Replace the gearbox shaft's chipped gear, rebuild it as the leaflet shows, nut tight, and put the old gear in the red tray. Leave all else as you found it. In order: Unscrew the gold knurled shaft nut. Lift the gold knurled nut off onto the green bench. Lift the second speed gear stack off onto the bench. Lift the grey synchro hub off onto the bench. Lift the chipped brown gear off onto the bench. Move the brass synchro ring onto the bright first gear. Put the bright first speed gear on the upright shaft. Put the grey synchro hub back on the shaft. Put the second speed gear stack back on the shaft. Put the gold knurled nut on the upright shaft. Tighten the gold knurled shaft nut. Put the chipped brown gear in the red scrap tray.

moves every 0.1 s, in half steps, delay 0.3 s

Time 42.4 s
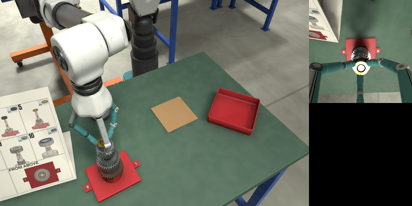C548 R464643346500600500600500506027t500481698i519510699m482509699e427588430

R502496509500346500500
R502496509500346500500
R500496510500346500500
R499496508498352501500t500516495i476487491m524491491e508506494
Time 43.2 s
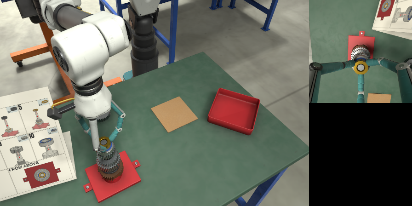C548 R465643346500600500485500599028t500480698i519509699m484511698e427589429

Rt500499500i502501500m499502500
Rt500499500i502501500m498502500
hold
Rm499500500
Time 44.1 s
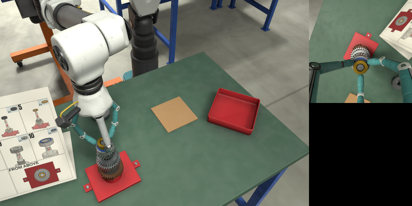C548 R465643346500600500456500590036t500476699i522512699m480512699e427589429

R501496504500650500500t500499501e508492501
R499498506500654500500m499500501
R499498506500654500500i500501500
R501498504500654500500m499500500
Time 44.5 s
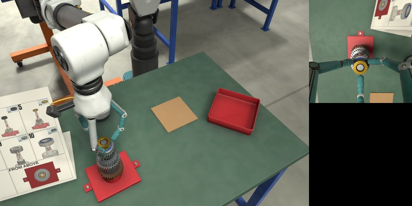C548 R465643346500600500510500599040t500474699i523513699m478513699e427589429

R501498504500654500500e512498496
R501496504500654500500t500499500
R501494504500654500500
R501496504500654500500
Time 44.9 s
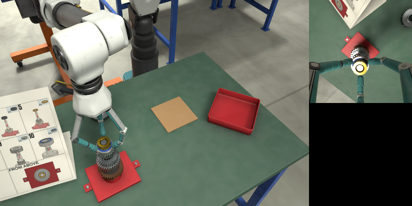C548 R465643346500600500580500560041t500473700i523513699m477514700e427588430

R501498504500654500500e512500496
R501498504500654500500
R501496504500654500500e512494499
R501496504500654500500
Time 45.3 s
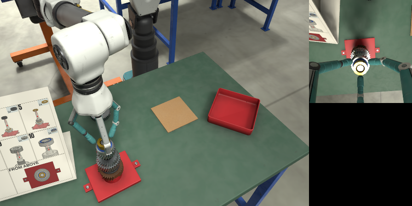C548 R465643346500600500598500481042t500473700i523514699m476513699e427588430

R501496504500654500500
R501496504500654500500e511494501
R501496504500654500500
R501496504500654500500
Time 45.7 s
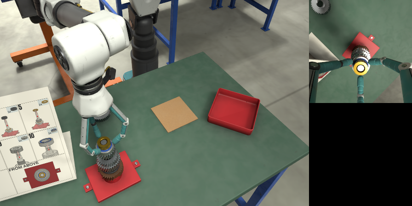C548 R465643346500600500552500414042t500473700i523514699m476513699e427587430

R502498506500654500500
R501498504500654500500e507502500
R501498504498654501500
R501496504498654501500e505494504
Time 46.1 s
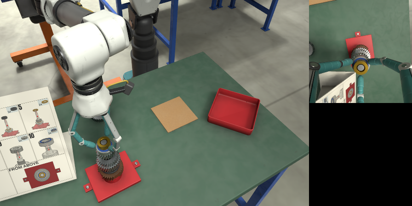C548 R465643346500600500471500404042t500473700i523514699m476513699e428586430

R501496504500654500500
R501496504499654498500
R501496504500654500500
R501498504500648500500t500503500i498499500m502499500e510494500
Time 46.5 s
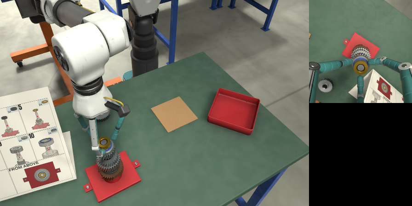C548 R465643346500600500410500457042t500473700i523514699m476513699e428585430

R501498504500612500500t500505500i496498500m504498500
R502496506498570501500t500505500
Rt500505500i496498500m504498500
Rt500505500i496498500m504498500
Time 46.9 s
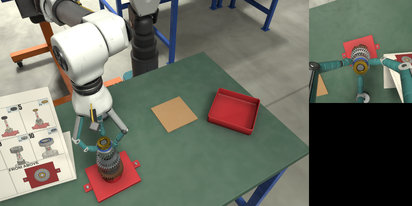C548 R465643346500600501407500537041t500473700i523514699m477513699e428584430

Rt500501500i501500500
R499498506500502500500i501500500m499500500
R498498504t500510497i488493496m510494497
Rt500520494i477487492m521488492
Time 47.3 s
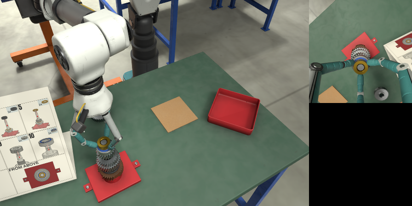C548 R465643346500600500422500563032t500478700i520512700m481511699e428583431

Rt500517495i481489494m517490494
R501496504500492500500t500519494i479487492m521488492
R501496504500454500500t500521492i476485490m523486490
R501496504500410500500t500523491i473483488m526484488
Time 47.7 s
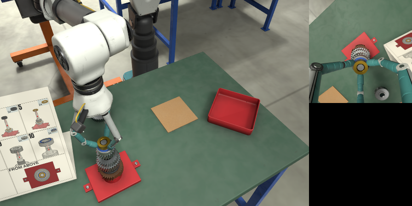C548 R465643346500600500423500564029t500479700i519511699m483510699e428583431

R499496506500374500500t500518494i480485492m521488492
R499496506500356500500e509510495
R499496506500348500500t500517495
R501496504500346500500t500519494i479484492m523488491
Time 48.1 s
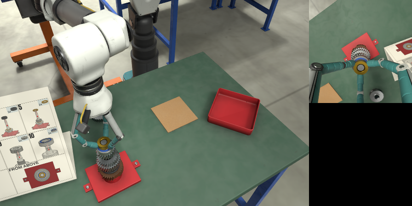C548 R465643346500600500412500548028t500481699i518512699m482509699e428584430

R501496504499346498500t500518495i481485493m522489492
R501496504499346498500i481485492e506510495
R501496504499346498500
R501496504500346500500e512506496
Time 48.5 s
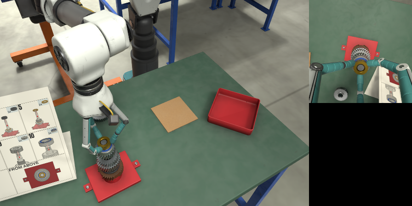C548 R465643346500600500404500471028t500480699i518511699m483509699e428585430

R501496504500346500500
R502496506500346500500
R502496506500346500500e510508497
R502496506500346500500t500518494i479484491m524488490
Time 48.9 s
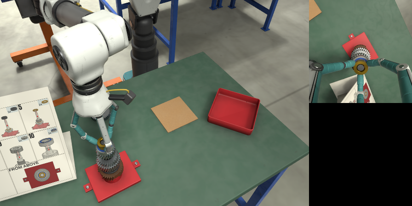C548 R465643346500600500457500410028t500480699i518511699m483510699e427586430

R502496506500346500500t500521493i476482490m527486489
R502496506500346500500t500523492i473480488m530484487e514506495
R502496506500346500500t500524491i472479487m532483486
R502496506500346500500
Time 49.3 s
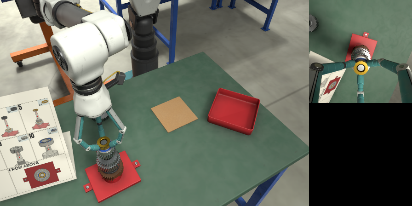C548 R464643346500600500537500407028t500481699i518512699m483510699e427587430

R502496506500344500500i473479487e512502499
R502496506500344500500
R503496508500346500500
R503496508500346500500
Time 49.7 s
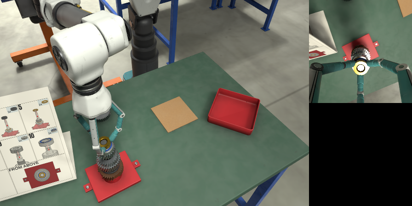C548 R465643346500600500594500465027t500481699i517511699m483510699e427588430

R502496509498346501500e506506495
R500496507498346501500e506504498
R500496507498346501500
R500496507500346500500
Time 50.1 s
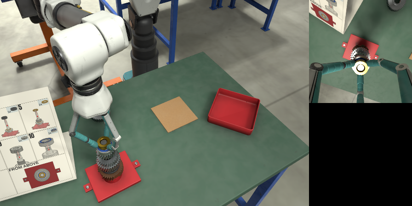C548 R465643346500600500589500546027t500480699i518511699m483509699e427588429

R500496507500346500500e509504498
R499496506500352500500t500519494i479484491m524489490
R499496506500388500500t500506499i493495498m508496498
R499496506500430500500t500499500i500501500m499500500
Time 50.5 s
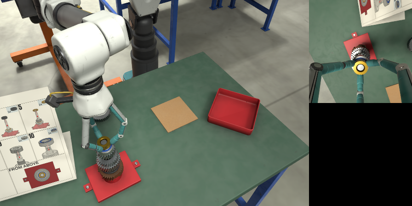C548 R465643346500600500526500597027t500480699i518510699m483509699e427589429

R499496506498466501500t500499500i501501500m499500500
Rt500499500i501501500m499501500
Rt500499500i502500500m499502500
R501496504500498500500t500497500i503501500m498502500
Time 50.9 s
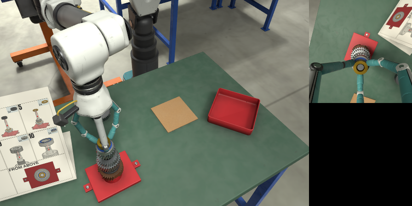C548 R465643346500600500461500592030t500479699i519511699m482509699e427589429

Rt500497499i502501500
Rt500499500m498501500
R501498504t500499500m498501500
Ri501500500
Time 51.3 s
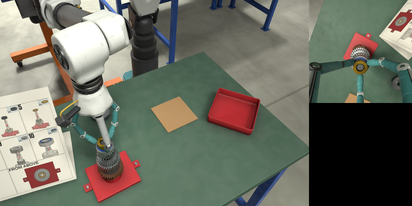C548 R465643346500600500455500590035t500476699i521512699m480511699e427589429

Rm499501500
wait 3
R499498506500546500500
R501498504500592500500
R501498504500630500500e510500497
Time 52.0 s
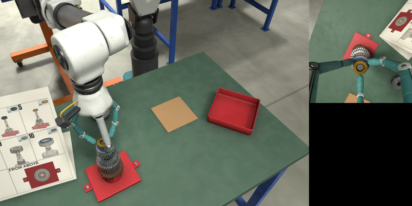C548 R465643346500600500455500589039t500474699i523513699m477513699e427589429

R501496504500646500500
R501496504500652500500
R501496504500654500500e508494501
R501496504500654500500
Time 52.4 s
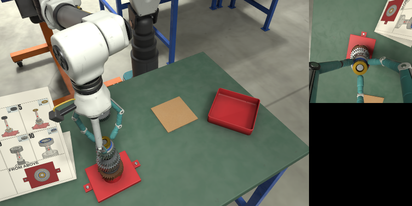C548 R465643346500600500490500600040t500474699i523513699m477513699e427589429

R501496504500654500500
R501496504500654500500
R501498504500654500500e510500497
R501498504500654500500
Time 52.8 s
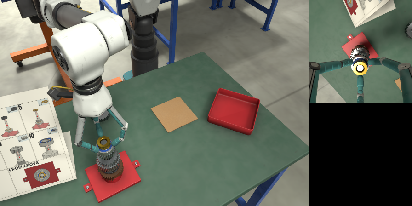C548 R465643346500600500566500575040t500474699i523513699m477513699e427588430

R501496504500654500500
R501496504500654500500e512498499
R501498504500654500500
R501496504500654500500
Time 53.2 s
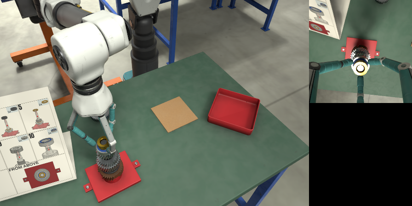C548 R465643346500600500600500501040t500474699i523513699m477513699e427588430

R501496504500654500500e510500500
R501498504500654500500
R501498504500654500500e508496501
R501496504500654500500
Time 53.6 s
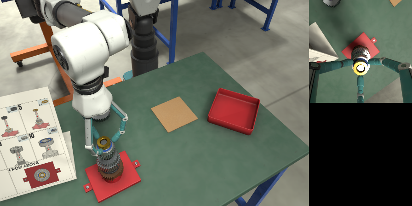C548 R465643346500600500568500427040t500474699i523513699m477513699e427587430

R501496504500654500500
R501496504500654500500e512496499
R501498504500654500500
R501496504498654501500
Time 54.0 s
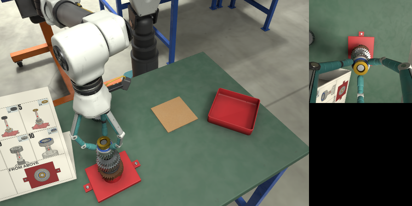C548 R465643346500600500492500400040t500474699i523513699m477513699e427586430

R500496507498654501500e506500498
R501498504500654500500
R501498504500654500500e508498501
R501496504499654498500
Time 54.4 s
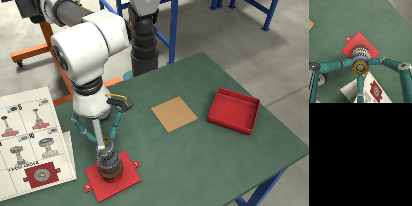C548 R465643346500600500421500439040t500474699i523513699m477513699e428585430

R501496504498646501500t500502500i498499500m502499500
R501496504500612500500t500505500i496498500m504498500e512498499
R501498504500570500500m504498500
R501498504500534500500t500504500i496498500m504498500
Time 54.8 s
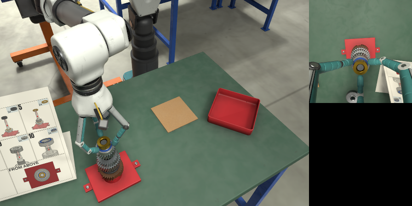C548 R465643346500600500402500518040t500474699i523513699m477513699e428585430

Rt500499500i496498500m504498500
Ri500501500m504497500
Rt500509497i489495496m510494496
Rt500519494i478488491m522487491
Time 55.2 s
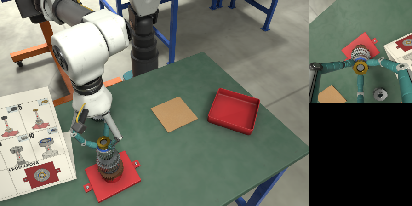C548 R465643346500600500421500562032t500478699i520511699m481511700e428584430

Rt500519494i477487491m522487490
R501496504500492500500i478488492m521487491
R501496504500454500500
R501496504500410500500
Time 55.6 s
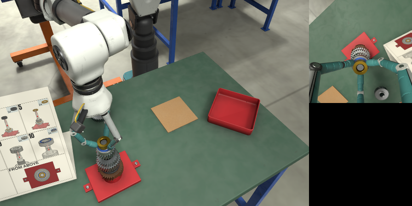C548 R465643346500600500423500563029t500479699i518510699m483510699e428584430

R501496504500374500500i480488492e509508498
R502496506500356500500m522489491
R502494506499350498500
R502494506500348500500e509508498
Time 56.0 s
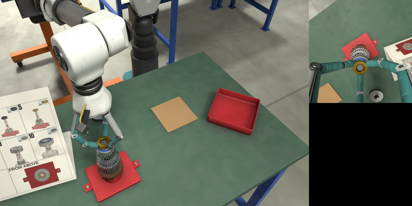C548 R465643346500600500412500548028t500479698i517511699m483509699e428584430

R499494506499346498500
R500496507500346500500t500516495i480486492m523489491
R500496507500346500500e509506498
R502496506500346500500t500519494i477484490m526487489
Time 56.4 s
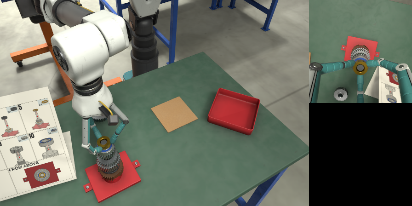C548 R465643346500600500404500471028t500480698i517511699m483510699e427585430

R501494504500346500500t500521493i473483488m528485488
R501496504500346500500t500523492i470481487m531483486
R501496504500346500500e512506499
R500494507500346500500t500520494i475484490m527486489
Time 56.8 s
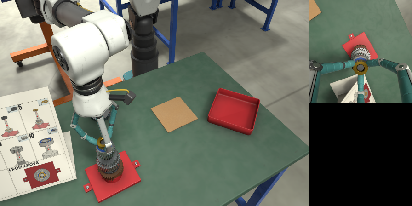C548 R465643346500600500456500410028t500480698i518511699m483510699e427586430

R500494507500344500500t500515495i480486492m522489491
R500496507500344500500
R502496506500346500500t500516495i478485491m524487490e514506495
R501496504500346500500t500519494i475483489m528485488
